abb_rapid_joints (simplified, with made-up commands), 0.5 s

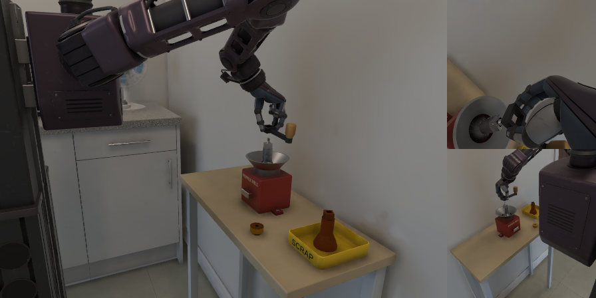R joints 117 36 -122 125 60 -70 93, 477 -99 219, 0 -12 -99, 100 1 0, 24, tips 12 20 104, 21 56 105, 5 57 105, -8 35 47, -18 35 43. Torso joints 702. Base. Camera 42 -771 386, 40 87 -28, 91 -41 1
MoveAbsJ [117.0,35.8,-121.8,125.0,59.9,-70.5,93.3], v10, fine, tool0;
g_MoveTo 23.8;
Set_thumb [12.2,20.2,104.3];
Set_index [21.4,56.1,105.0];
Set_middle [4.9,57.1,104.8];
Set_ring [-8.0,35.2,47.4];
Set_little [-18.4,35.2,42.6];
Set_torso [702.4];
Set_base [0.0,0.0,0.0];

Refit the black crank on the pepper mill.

MoveAbsJ [117.6,32.4,-123.6,121.6,64.9,-71.8,97.7], v30, fine, tool0;
g_MoveTo 9.3;
Set_thumb [16.6,53.3,90.2];
Set_index [18.0,38.5,98.8];
Set_middle [4.4,42.0,97.9];
Set_ring [-8.1,35.3,47.3];
Set_little [-18.1,35.3,42.5];
Set_base [-0.1,-0.1,0.0];
